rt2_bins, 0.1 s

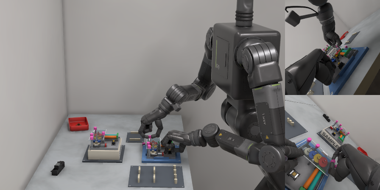R 317 -163 47, 8 1 -100, 100 0 8, 1, tips 18 35 105, 19 58 108, 7 45 63, -10 43 56, -22 42 51. L 264 -61 29, 51 -25 -82, -64 53 -56, 0, tips 21 -44 80, 18 -47 124, 6 -44 74, -10 -40 66, -22 -39 59. Base. Camera 614 1689 762, -14 -95 -27, -99 14 0

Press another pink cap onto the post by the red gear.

0 129 128 133 129 126 128 254 128 128 128 128 128 128 128 128 128 128 128 128 128 128 128 128 128 128 128 128 128 255 128 128 128 128 128 128 128 128 128 128 128 128 128 128 128 128 128 128
